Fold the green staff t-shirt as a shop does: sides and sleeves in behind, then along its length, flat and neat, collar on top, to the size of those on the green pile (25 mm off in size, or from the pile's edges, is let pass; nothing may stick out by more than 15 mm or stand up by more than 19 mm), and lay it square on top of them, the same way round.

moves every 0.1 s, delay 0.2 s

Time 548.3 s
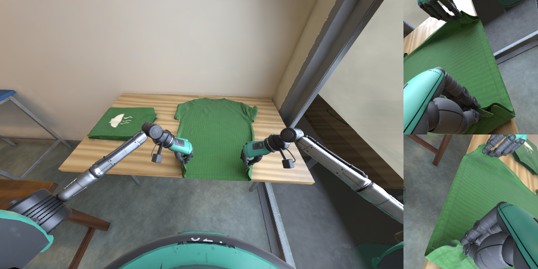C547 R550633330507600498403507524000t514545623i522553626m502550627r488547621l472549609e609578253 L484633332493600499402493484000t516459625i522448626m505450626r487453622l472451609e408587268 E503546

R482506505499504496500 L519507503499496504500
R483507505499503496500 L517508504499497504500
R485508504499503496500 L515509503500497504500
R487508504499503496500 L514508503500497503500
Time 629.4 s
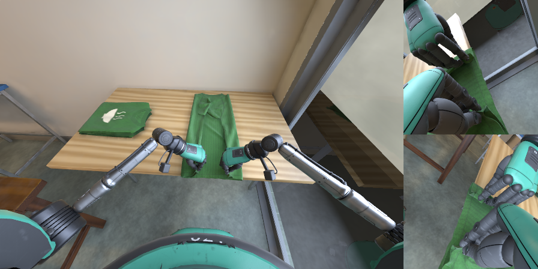C548 R527632317495600501401494511000t514544624i522550626m503549626r487547621l473549610e604584250 L497632319506600500400506500000t515461625i521449626m503453625r487453622l472451609e414594261 E503546

R496508499500499504500 L503508499500501496500e505505494
R496508500501499504500 L504508499500501496500
R497507500500499503500 L503508499
R498505499500499502500 L502506500500500498500
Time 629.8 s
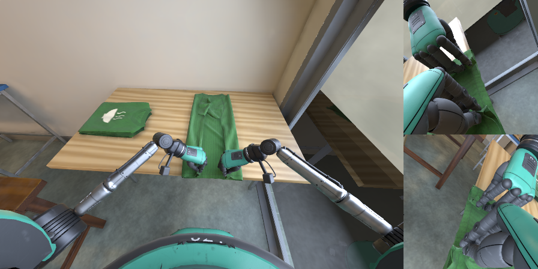C549 R525635316489599501401489509000t514544624i522550625m503549626r487547621l473549610e603586249 L499635319512599500401512501000t515461625i521449626m503453625r487453622l472451609e416596258 E503546

R499503499 L501503500500500499500
L500501500
R500500500
hold
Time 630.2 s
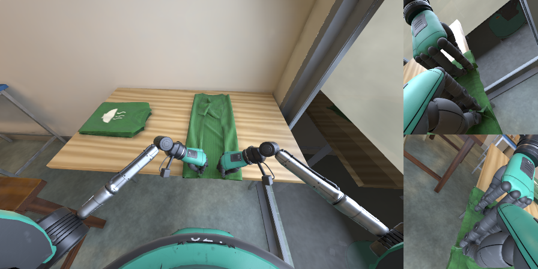C548 R524637316487599501401486508000t514544624i522550625m503549626r487547621l473549610e602586249 L499637319514599500401514501000t515461625i521449626m503453625r487453622l472451609e416596258 E503546

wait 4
Rt507537478i497479489m502489493r500502501l499501500 Lt505460477i497523488m502509494r500498500l500498501
Rt504517491i498493496m501500497r500509501l499506500 Lt503478490i499509495m501498498r500492500l499493501
Rt502493499i499510500m501513500r500513501l499515501 Lt500502498i500490500m501485501r500485500l499486501
Rt502483501i501515500m501513500r500515500l500517500 Lt500511499i499487500m501486500r500484500l500485500
Rt502480501i500516499m501514500r500511499l500512500 Lt500515500i499486499m501484500
Rt501486501i500510500m501507500r500507499l501506499 Lt500512501i499491499m500491500r500494500l501494499
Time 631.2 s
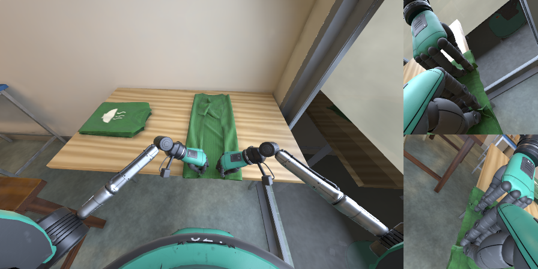C549 R524637316487599501401487508000t513543623i521556626m503557625r487557622l472559610e602586249 L499638319514599500401514501000t515459623i522444626m504445625r487443622l471441610e416596258 E503546

Rt500496500i499503500m500503500 Lt500504501i500497500m500496501l501496499
Ri499499500
Ri500498500 Li500501500m500501500l500499500
Li500501500
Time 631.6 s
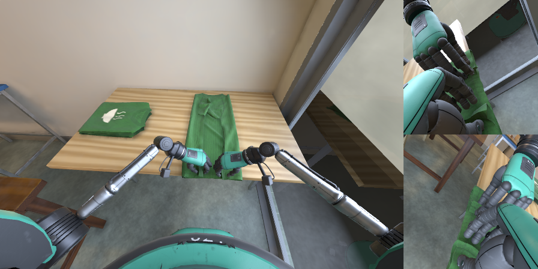C548 R524637316487599501401486508025t515527624i521567625m504566625r487566621l473568609e602586249 L499638319514599500401514501025t515473624i521433625m504433626r487434622l473432609e416596258 E503546

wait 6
R500493500500501500500t500494500i500506500m500506500r500507500l500507500 L499493500500499500500t500505500i500495500m500495500r500494500l500494500
R501487500500502500500t500490500i500510500m500510500r500510500l500511500 L498487500t500510500i500490500m500490500r500489500l500489500
R502482501500503500500 L498482500500498500500
R502481501500503500500 L498481501500497500500m500494500l500495500
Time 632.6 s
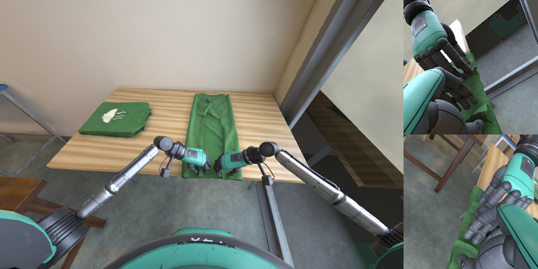C549 R524636316486599501401486509029t515525624i521569625m504569625r487570621l473572609e603586248 L499636319514599500401514501028t515475625i521432625m504432625r487431622l472429609e415596258 E503546

R503482501500504500500 L498482501500496500500
R504485501500505500500 L497485501500495500500
R505489501500506500500 L496488502500494500500
R506491502500507501500 L496491503500493500500
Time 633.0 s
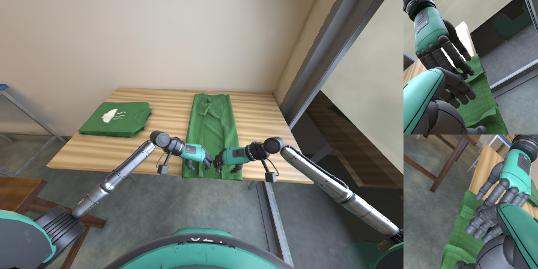C548 R525628317487599502402486514043t515518624i521576625m504576625r487576621l473579609e606583248 L498629319514599501401514496043t515482625i521424625m504424625r487423622l472421609e414595258 E503546

R507493503500509501500 L496493503499491499500
R508493504499510501500 L495493504499489499500
R510493505499512501500 L494493505499487498500
R512493506499513502500 L494493506500486498500
